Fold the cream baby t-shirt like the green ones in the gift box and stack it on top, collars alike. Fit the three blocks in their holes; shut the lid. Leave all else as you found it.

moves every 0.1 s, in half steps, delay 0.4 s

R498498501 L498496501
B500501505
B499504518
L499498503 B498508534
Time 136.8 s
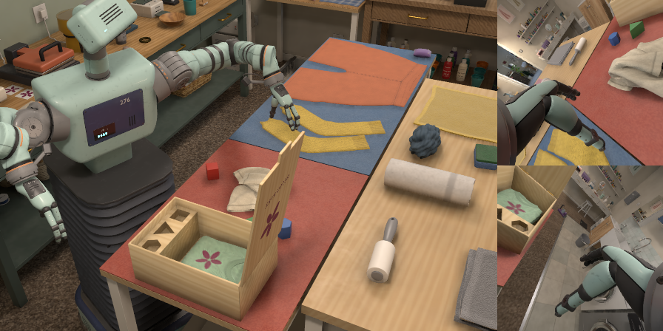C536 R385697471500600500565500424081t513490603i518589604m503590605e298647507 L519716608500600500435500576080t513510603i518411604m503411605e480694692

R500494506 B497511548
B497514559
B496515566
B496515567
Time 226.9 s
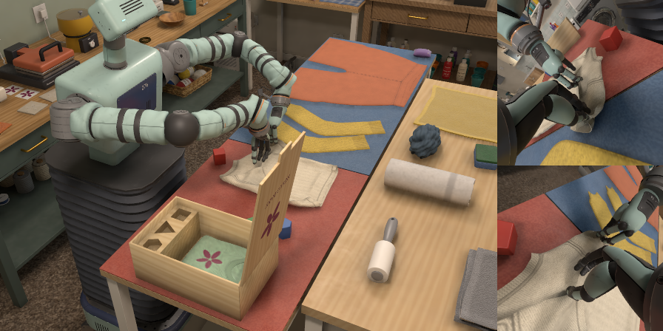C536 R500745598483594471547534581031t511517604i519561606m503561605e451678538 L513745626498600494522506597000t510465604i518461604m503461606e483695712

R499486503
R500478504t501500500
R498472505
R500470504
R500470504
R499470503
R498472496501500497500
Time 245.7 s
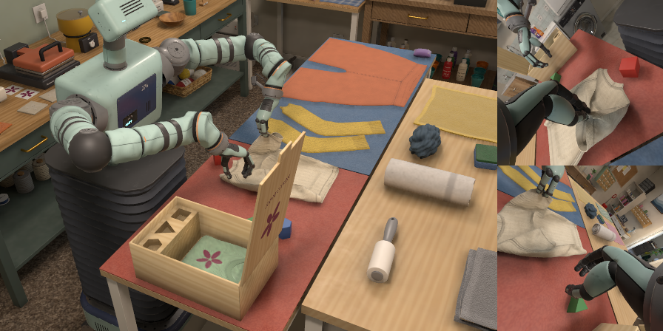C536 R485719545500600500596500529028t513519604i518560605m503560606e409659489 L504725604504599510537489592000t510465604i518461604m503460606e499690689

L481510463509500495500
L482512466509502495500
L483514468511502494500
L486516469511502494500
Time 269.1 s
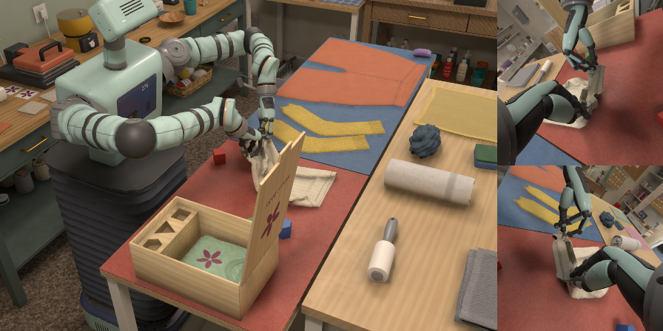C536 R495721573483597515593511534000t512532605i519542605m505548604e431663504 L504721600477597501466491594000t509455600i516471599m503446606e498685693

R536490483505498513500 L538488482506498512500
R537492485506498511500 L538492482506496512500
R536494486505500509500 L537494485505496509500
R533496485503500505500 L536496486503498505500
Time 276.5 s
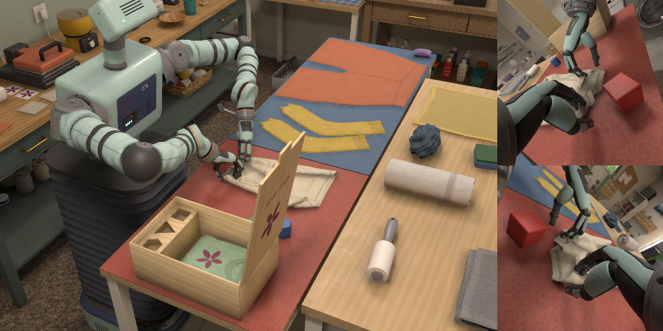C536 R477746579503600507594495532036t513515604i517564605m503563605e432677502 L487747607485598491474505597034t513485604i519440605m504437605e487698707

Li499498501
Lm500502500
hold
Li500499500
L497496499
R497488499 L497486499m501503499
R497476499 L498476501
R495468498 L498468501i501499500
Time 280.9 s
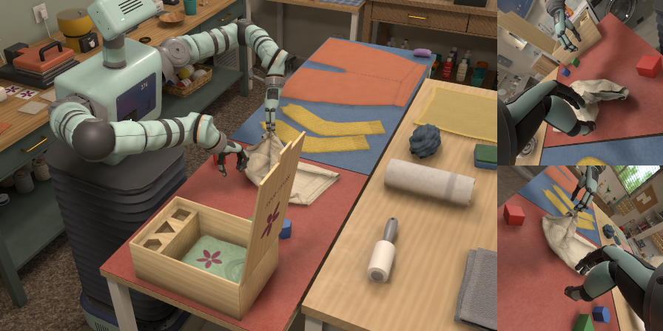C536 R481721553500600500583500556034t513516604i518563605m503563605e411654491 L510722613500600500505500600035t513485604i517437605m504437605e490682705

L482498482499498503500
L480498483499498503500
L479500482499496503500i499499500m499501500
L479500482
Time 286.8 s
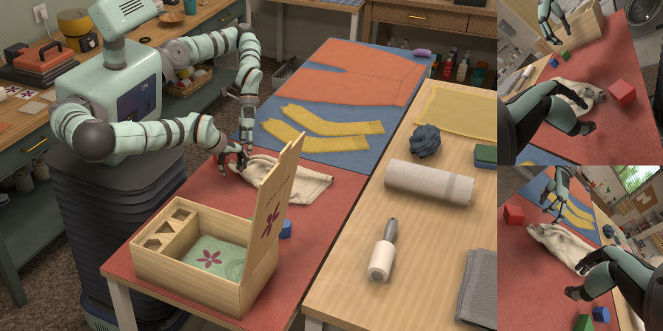C536 R481721553500600500583500556034t513516604i518563605m503563605e411655491 L488736612482598502480495598043t513485604i518450606m503407605e488686707

L505490493501506497500t500496500i500492499m500511500
L508490489503508496500i500493500m500514500
L510490488503510496500t500497500m500513500
L511488487503510496500t500498500m500513500
L513488486502510495500m500512500
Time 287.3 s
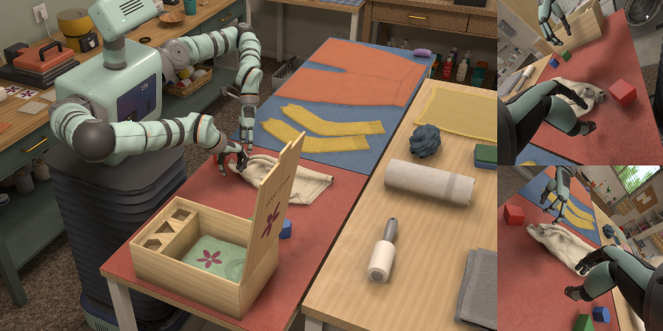C536 R481721553500600500583500556034t513516604i518563605m503563605e411655491 L489735611483598502481495598043t513484604i518447605m503410605e489686706

L515490485502512495500m500512500
L517490484503514494500m500512500
L518490482503514494500t500499500i500502500m500500501
L517492480504514495500t501487497i499509498m500501500
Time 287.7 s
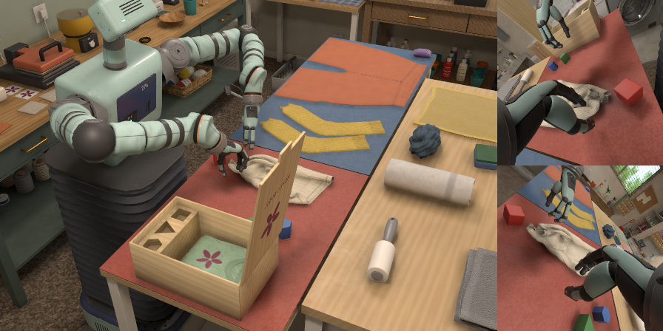C536 R481722553500600500583500556034t513516604i518563605m503563605e411655491 L491734609485599505488493599033t513480604i518442605m503427605e492687702

L517494480503514494500t500499500i499500500m500503500
L517496480503514494500t500494499i500503499m500505499
L518498479506516495500t499506501i500495501m500506500
L522500477508516494500
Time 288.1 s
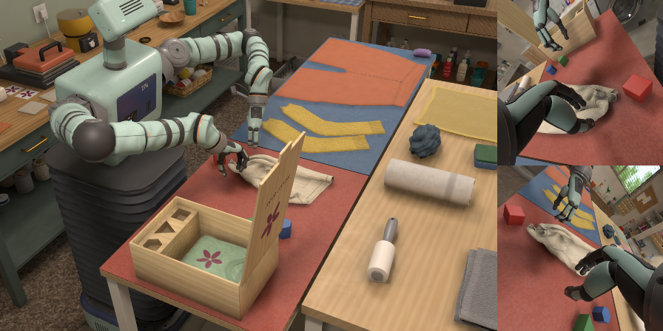C536 R481721553500600500583500556034t513516604i518563605m503563605e411655491 L496732605490599509498491600028t513480604i518443605m503436605e496689696

L525502474508514494500
L524504472508514494500
L523508475508514494500
L519510476508512494500
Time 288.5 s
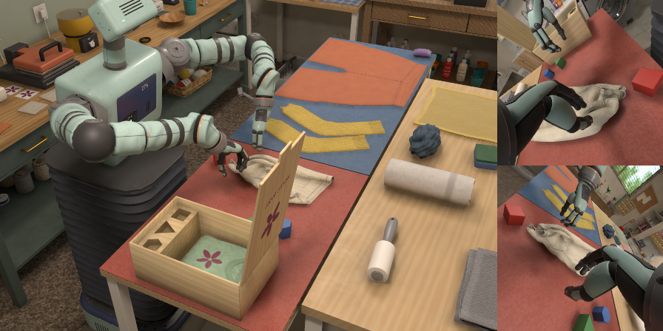C536 R481721553500600500583500556034t513516604i518563605m503563605e411655491 L501732601495599514510487599020t513476604i517445605m503440605e499690689

L512510480508512494500
L506510486507512492500
L502512490506510495500
L499514494503506496500
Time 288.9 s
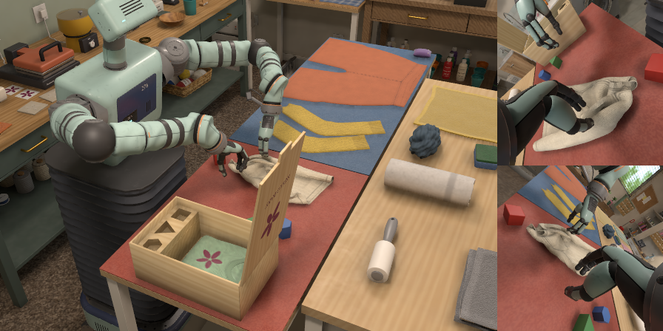C536 R481722553500600500583500556034t513516604i518563605m503563605e411655491 L506734595501598520520480596024t513479604i517442605m503442605e503692679

L496518497
L495520498
L496520497500500500500
L496520497
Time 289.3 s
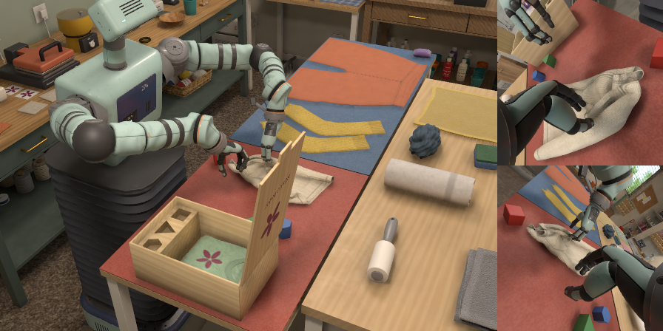C536 R481721553500600500583500556034t513516604i518563605m503563605e411655491 L508737592507597525526474593024t513479604i517442605m503442605e504693674

L497518499
L497514499
L497506499
hold
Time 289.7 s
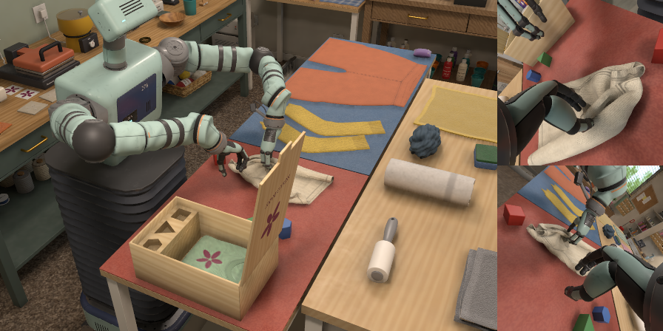C536 R481721553500600500583500556034t513516604i518563605m503563605e411655491 L508742592507597525527474593024t513479604i517442605m503442605e503696674

hold
hold
Lt500500501
Lt500496501i500505500m500505500
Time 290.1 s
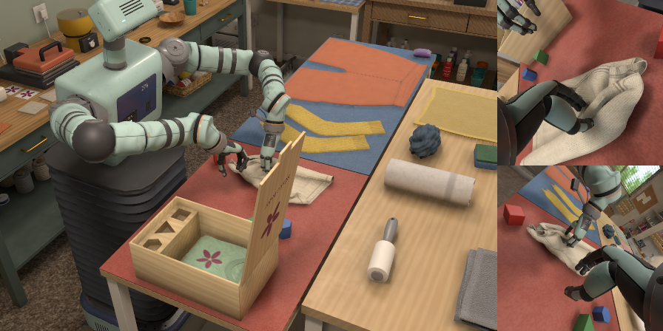C536 R481721553500600500583500556034t513516604i518563605m503563605e411655491 L508745591507597525527474593024t513479604i517442605m503442605e503698673

hold
Lt500494500i500506500m500505500
Lt500494500i500506500m500505500
L498498501t500493500i500506500m500505500
Li500506500m500505500
Lt500493500i500506500m500505500
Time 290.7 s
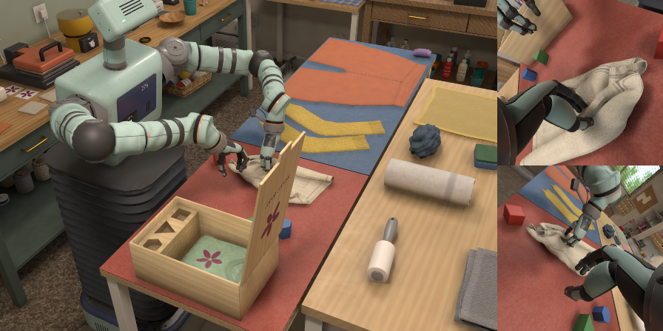C536 R481722553500600500583500556034t513516604i518563605m503563605e411655491 L508745591507597525527474593017t513476605i517447605m503446605e503698673

Lt500493500i500506500m500505500
Lt500493499i500507499m500506500
Lt500492499i500507498m500506500
Lt500492499m500506500
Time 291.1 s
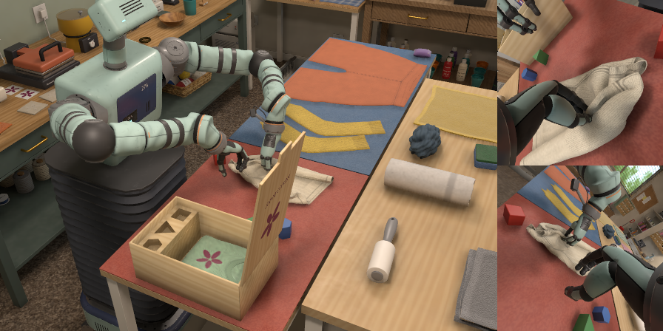C536 R481722553500600500583500556034t513516604i518563605m503563605e411655491 L508745591507597525527474593005t513470605i517453606m503452606e503698673

Lt500495499i500503499m500505499
Lt501488496i499508497m500504497
Lt502479493i498514495m501507496
Lt503473490i498517492m501509495
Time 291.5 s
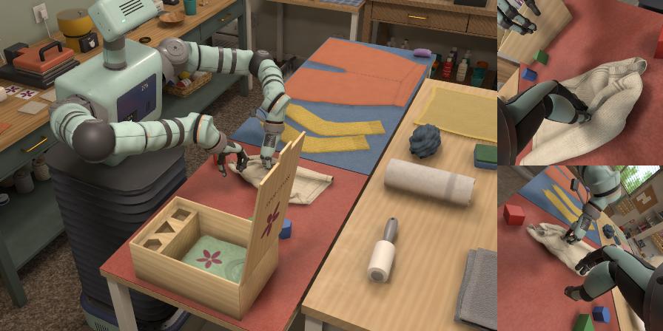C536 R481721553500600500583500556034t513516604i518563605m503563605e411655491 L508745591507597525527474593000t512468606i518456606m503457607e503698673

hold
hold
Lt503475490
hold
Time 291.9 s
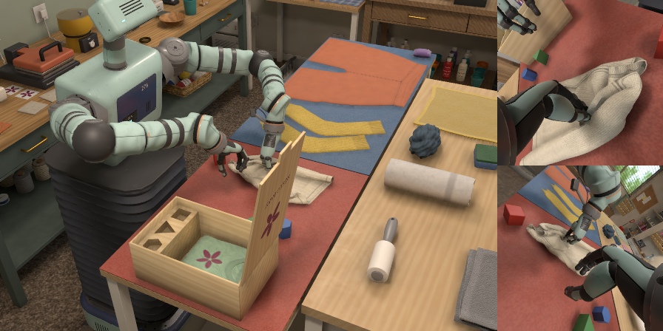C536 R481721553500600500583500556034t513516604i518563605m503563605e411655491 L508745591507597525527474593000t512467606i518458606m504458606e503698673

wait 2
L499490503
L497482504498500501500
L497480504496500500500
L498478505496500500500
L499476507495500503500
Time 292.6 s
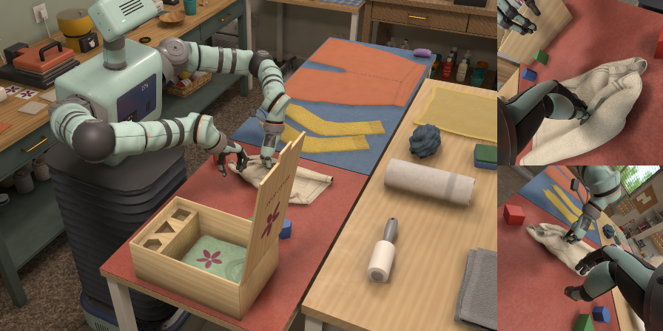C536 R481722553500600500583500556034t513516604i518563605m503563605e411655491 L508745591507597525527474593000t512464606i518457606m503458606e503697674

L499474507495500503500
L498474510494500501500
L499474512494500501500
L501476515494500501500
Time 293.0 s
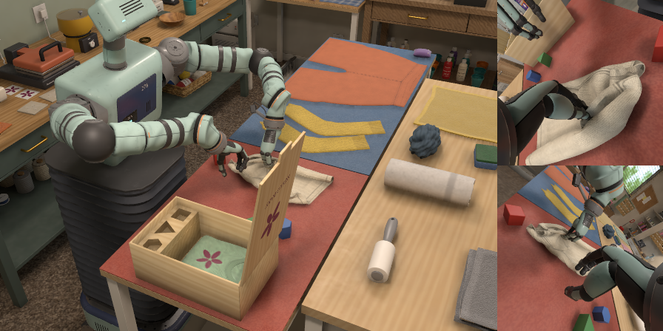C536 R481721553500600500583500556034t513516604i518563605m503563605e411655491 L508741592507597522527477594000t512464605i518457606m503458606e503695676

L499476516494498501500
L499474521493498504500
L501472524493498504500
L501474529492498502500
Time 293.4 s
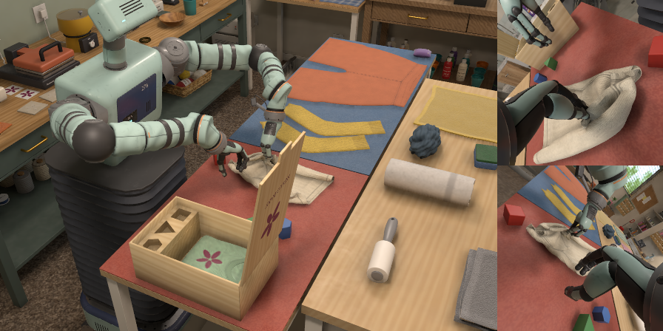C536 R481721553500600500583500556034t513516604i518563605m503563605e411655491 L508736594505598518527482595000t511464605i518457606m503458606e502693680

L502476530492498502500
L504478534492498502500
L502482535492498502500
L502488535490498503500
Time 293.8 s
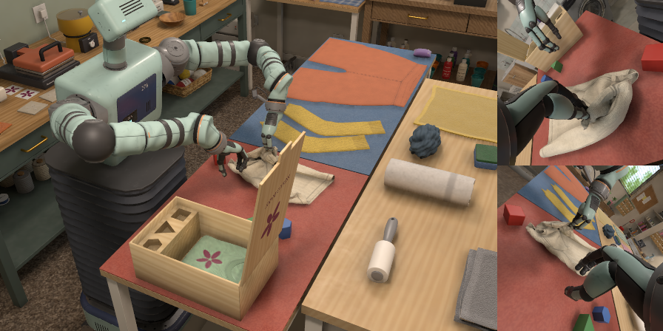C536 R481722553500600500583500556034t513516604i518563605m503563605e411655491 L509731599503599512526487596000t512464605i518457606m503459606e500691687

L504494534492498502500
L504498534492498502500
L505504536492498502500
L505508536494500501500
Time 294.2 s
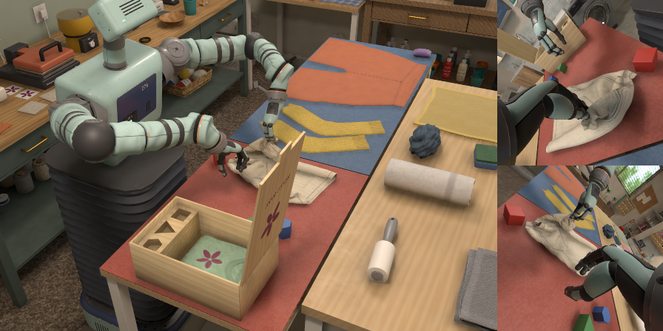C536 R481721553500600500583500556034t513516604i518563605m503563605e411655491 L510727606502600505524494597000t512464606i518457606m503459606e496689696

L506510533494500501500
L505512531493498504500
L504514529495498503500
L504514525496500500500
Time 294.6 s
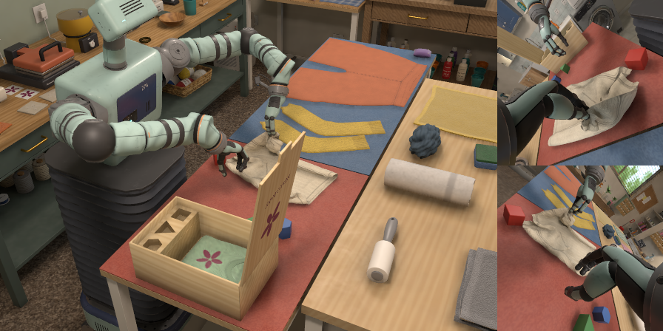C536 R481722553500600500583500556034t513516604i518563605m503563605e411655491 L511728613500600499523501597000t512465606i518457606m503459606e491688704

L502514521496500500500
L503514519
L502516517498500501500
L501518515
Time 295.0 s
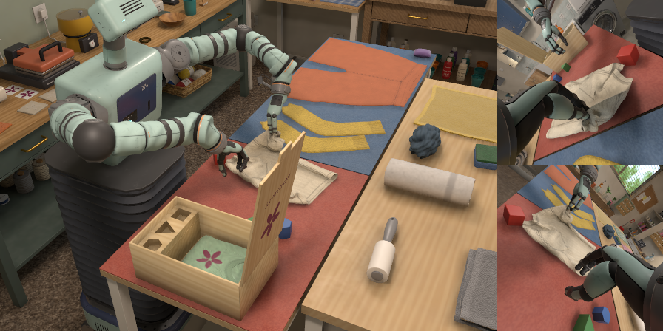C536 R481721553500600500583500556034t513516604i518563605m503563605e411655491 L513731620499600494523506597000t512464606i518457606m503459606e486688709

L500516513498500501500
L498514510
L500516509
L499514507497500499500
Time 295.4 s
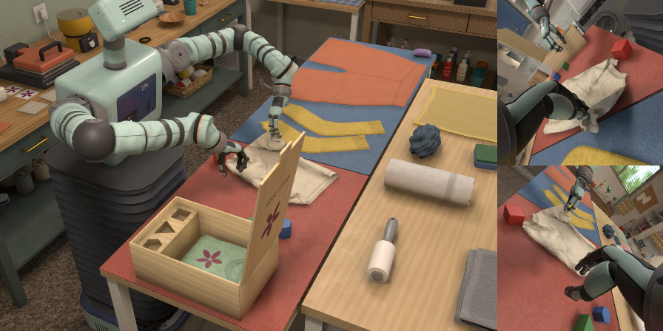C536 R481721553500600500583500556034t513516604i518563605m503563605e411655491 L514735624498600492522508597000t512464606i518457606m503459606e484689712

L498512505
L499504503
hold
hold
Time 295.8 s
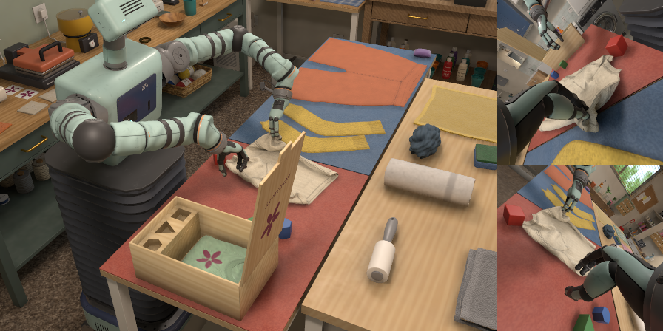C536 R481721553500600500583500556034t513516604i518563605m503563605e411655491 L514740626498600491522509597000t512464606i518457606m503459606e483691713

hold
R507498501499498498500t500502500i500498500m500499500
R519498501499496498500t500507499i500495499m500498499
R526498502499494498500t500502500i500498500m500499500 L498498501
R530500502496492497500t500499500i500501500
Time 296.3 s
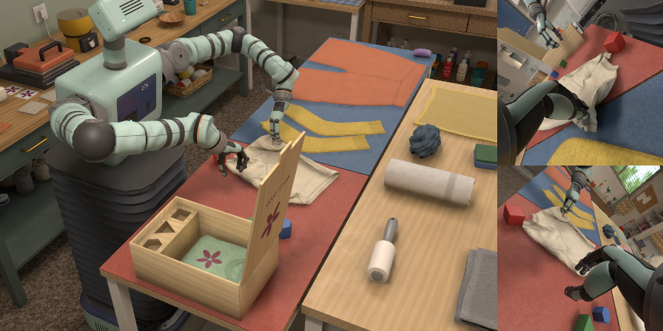C536 R481721553500600500583500556034t513516604i518563605m503563605e411655491 L515741627498599490522510597000t512465606i518457606m503459606e482691713

R534502505495490496500
R537502506497490495500
R540504504497490495500
R542506503496490497500
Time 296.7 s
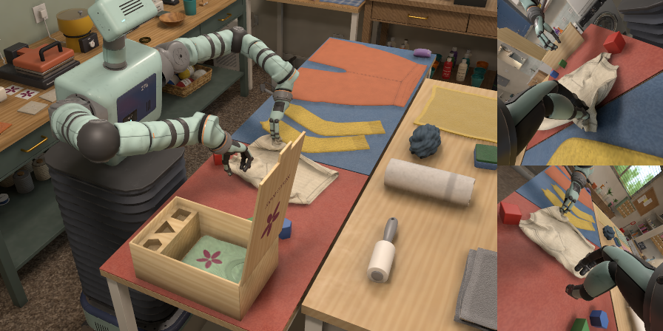C536 R486722553501600499581500559028t513520604i518560605m503562605e415657493 L515741627498599490522510597000t512465606i518457606m503459606e482691713

R543508505495488496500
R546510505495488496500
R546510505495488496500
R546512505495488496500
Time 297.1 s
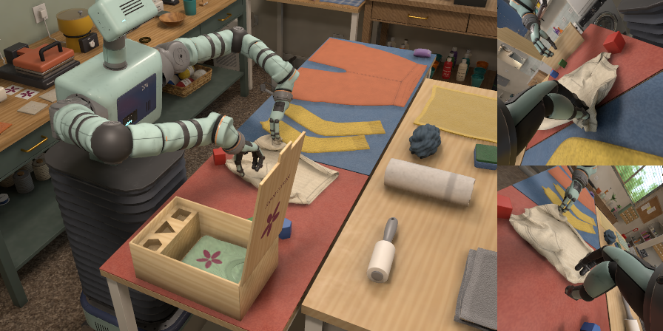C536 R495723554504600496576500565032t513517604i518562605m503562605e422661496 L515741627498599490522510597000t512465606i518457606m503459606e482691713

R544514506496488493500
R543514505496488493500
R540516504497490495500
R539520505498490496500e527530531
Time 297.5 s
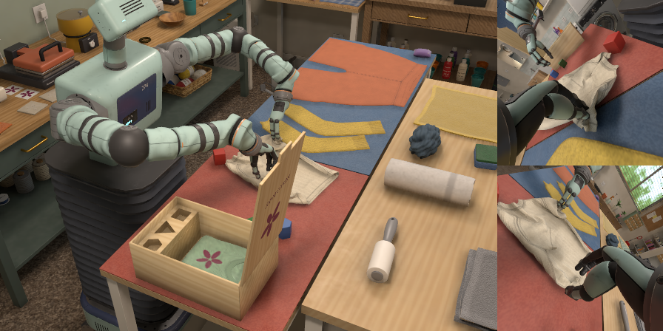C536 R506726555506600493569500572032t513517604i518562605m503562605e430667501 L515741627498599490522510597000t512465606i518457606m503459606e482691713

R536520504497490495500
R531520504497490495500
R527518504498492496500
R524518503498494496500
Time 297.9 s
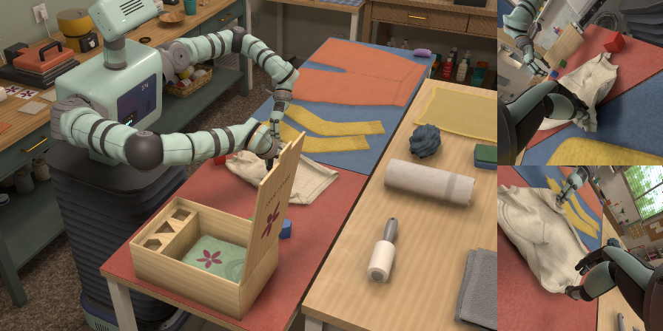C536 R516730556510599492563500578032t513517604i518562605m503562605e436674507 L515741627498599490522510597000t512465606i518457606m503459606e482691713

R521514501498494496500
R516510501498494496500
R507506501
hold
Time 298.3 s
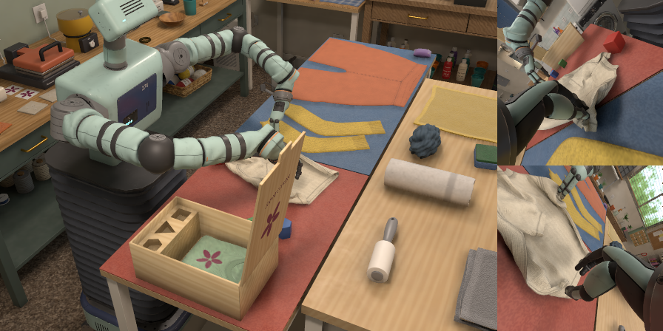C536 R524735557513599491557500582032t513517604i518562605m503562605e441680514 L515741627498599490522510597000t512465606i518457606m503459606e482691713

hold
hold
hold
hold
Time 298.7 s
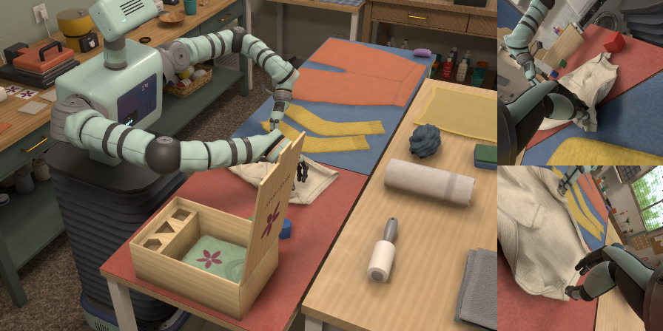C536 R527738558515599491554500584032t513517604i518562605m503562605e442683516 L515741627498599490522510597000t512465606i518457606m503459606e482691713

R496496500
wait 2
R496502500
R497510499499500503500
R499518498497500504500
R499522498497502504500
R498522501498502505500
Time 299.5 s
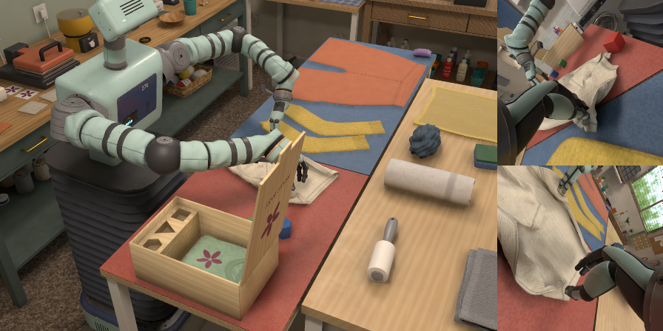C536 R527738558515598491554500584032t513517604i518562605m503562605e442683516 L515741627498599490522510597000t512465606i518457606m503459606e482691713

R498522501
R499518498499500503500
R499514498499500503500
hold
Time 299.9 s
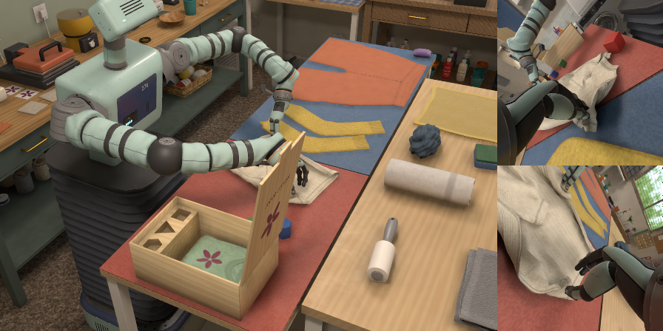C536 R528743558512599489555503584032t513517604i518562605m503562605e444686519 L515741627498599490522510597000t512465606i518457606m503459606e482691713

hold
hold
Rt500504500i500495500m500495500
hold
